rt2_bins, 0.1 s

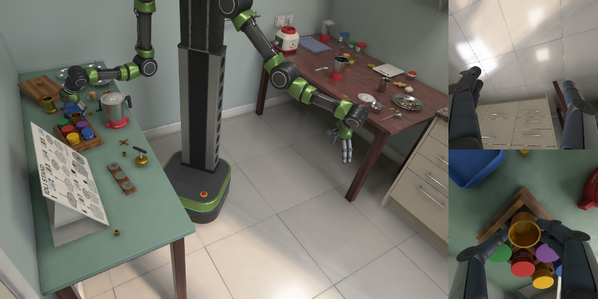R 420 -472 82, -1 2 -100, -32 95 2, 40, tips 0 -28 144, 12 28 146, -12 29 146. L 229 820 126, 6 13 -99, -89 -44 -11, 126, tips 0 75 145, 12 -74 147, -12 -74 147. Base. Camera 1406 594 1012, -73 -20 -66, -32 95 6

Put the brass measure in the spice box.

0 128 128 125 128 128 128 204 128 128 128 128 128 128 128 128 128 128 128 128 128 128 128 0 128 128 128 128 128 128 128 128 128 128 128 128
